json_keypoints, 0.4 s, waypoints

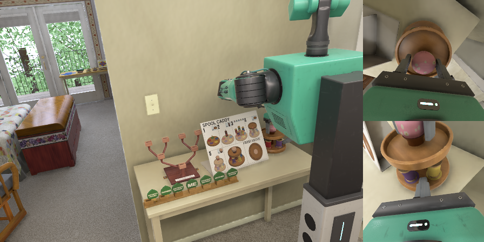R 527 -214 40, 42 73 -54, 87 -49 2, 0. L 563 -144 123, 0 -1 -100, 37 -93 1, 66. Base. Camera -795 675 849, 91 -17 -38, -21 -97 -9
{"right": {"points": [476.0, -301.5, 103.9, 518.0, -209.0, 39.3, 535.4, -218.8, 39.8]}, "left": {"points": [562.8, -143.4, 243.4, 578.7, -184.1, 123.6, 547.3, -104.2, 123.1]}, "base": [0.0, 0.0, 0.000]}

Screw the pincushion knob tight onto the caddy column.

{"right": {"points": [473.7, -300.5, 94.4, 514.5, -209.6, 26.7, 532.2, -219.7, 26.9]}, "left": {"points": [562.4, -143.4, 243.1, 600.6, -165.4, 123.5, 525.3, -124.1, 122.7]}, "base": [0.0, -0.1, 0.000]}
